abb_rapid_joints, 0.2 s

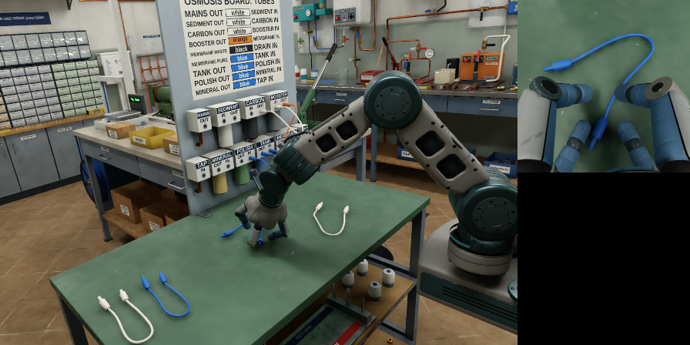R joints -96 66 33 100 29 19 169, 552 283 36, 56 -20 -80, -78 -47 -42, 52, tips 0 -31 157, 31 0 158, 0 39 157, -38 0 158. Torso joints 579. Base. Camera -133 903 538, 69 -64 -34, -70 -71 -8
MoveAbsJ [-96.2,66.0,33.3,99.8,28.8,19.1,168.7], vmax, fine, tool0;
g_MoveTo 51.6;
Set_thumb [0.0,-31.4,157.1];
Set_index [31.4,0.0,157.6];
Set_middle [0.0,39.2,157.1];
Set_ring [-37.8,0.0,157.6];
Set_torso [579.2];
Set_base [0.0,0.0,0.0];

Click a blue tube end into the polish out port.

MoveAbsJ [-95.6,65.3,30.4,99.0,29.7,22.3,167.0], vmax, fine, tool0;
g_MoveTo 51.3;
Set_thumb [0.0,-31.6,157.1];
Set_index [31.8,0.0,157.6];
Set_middle [0.0,36.8,158.0];
Set_ring [-36.0,0.0,158.0];
Set_base [0.1,0.0,0.0];
